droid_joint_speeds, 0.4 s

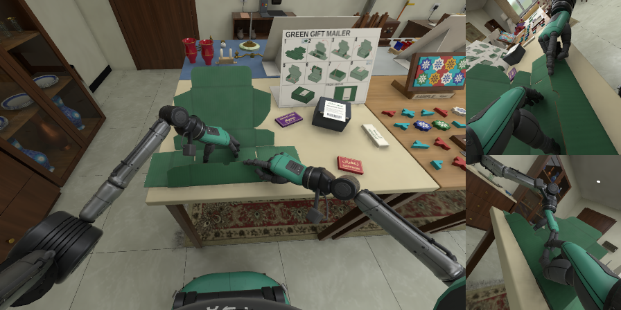R joints -5 48 -14 122 74 -30 -37, 426 -117 817, 32 38 -87, 56 66 50, 0, tips 33 78 94, 29 119 117, 6 40 64, -10 37 59, -22 38 54. L joints 42 19 -37 91 58 -77 -39, 508 15 816, 2 -2 -100, -25 97 -2, 94, tips 15 8 124, 21 -101 125, 4 -102 125, -13 -102 122, -28 -101 104. Torso joints 235. Base. Head -3 43. Camera 137 -4 1281, 63 -4 -77, -5 -100 1

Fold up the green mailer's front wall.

[-0.59, 0.51, 0.57, 0.30, 0.52, -0.09, -0.22, 1.00, 0.000, 0.000, 0.000, 0.001, -0.010, 0.007, 0.000, 0.000, 0.000, 0.000, 0.000, 0.000, 0.000, 0.000, 0.000, 0.00, 0.00, 0.00, 0.00, 0.00, 0.00, 0.00, 0.05, 0.000, 0.000, 0.000, 0.000, 0.000, 0.000, 0.000, 0.002, 0.000, 0.000, 0.000, 0.000, 0.000, 0.000, 0.000, 0.000, 0.000, 0.000, 0.000, 0.00, 0.00]
